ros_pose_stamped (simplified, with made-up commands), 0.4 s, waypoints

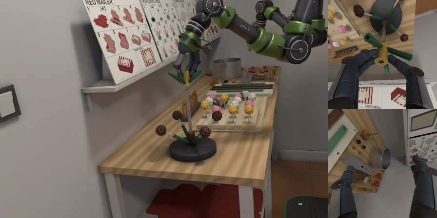R 458 -506 308, 68 -52 -52, 41 -31 86, 126, tips 0 -75 146, 12 74 147, -12 74 147. L 539 478 305, 31 -18 -93, 41 91 -4, 20, tips 0 19 144, 12 -17 146, -12 -19 146. Base. Camera 191 1496 507, 38 -88 -29, -92 -36 -12
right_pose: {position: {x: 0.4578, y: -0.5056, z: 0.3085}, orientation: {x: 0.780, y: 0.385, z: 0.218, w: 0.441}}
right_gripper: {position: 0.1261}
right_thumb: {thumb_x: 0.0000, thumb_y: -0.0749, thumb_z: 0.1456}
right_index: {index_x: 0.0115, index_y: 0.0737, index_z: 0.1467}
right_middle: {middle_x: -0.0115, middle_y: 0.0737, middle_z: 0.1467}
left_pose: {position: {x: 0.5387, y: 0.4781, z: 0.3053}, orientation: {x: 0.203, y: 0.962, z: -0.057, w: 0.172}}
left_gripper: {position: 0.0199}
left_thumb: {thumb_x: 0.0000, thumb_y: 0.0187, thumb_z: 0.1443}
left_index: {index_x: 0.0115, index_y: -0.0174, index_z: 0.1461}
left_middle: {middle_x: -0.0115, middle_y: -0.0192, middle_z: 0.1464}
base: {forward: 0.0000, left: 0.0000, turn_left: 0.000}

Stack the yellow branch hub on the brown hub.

right_pose: {position: {x: 0.4576, y: -0.5056, z: 0.3085}, orientation: {x: 0.780, y: 0.386, z: 0.218, w: 0.441}}
right_index: {index_x: 0.0115, index_y: 0.0736, index_z: 0.1468}
right_middle: {middle_x: -0.0115, middle_y: 0.0736, middle_z: 0.1468}
left_pose: {position: {x: 0.5389, y: 0.4778, z: 0.2918}, orientation: {x: 0.203, y: 0.962, z: -0.057, w: 0.172}}
left_gripper: {position: 0.0050}
left_thumb: {thumb_x: 0.0000, thumb_y: -0.0044, thumb_z: 0.1342}
left_index: {index_x: 0.0115, index_y: 0.0034, index_z: 0.1372}
left_middle: {middle_x: -0.0115, middle_y: 0.0037, middle_z: 0.1364}
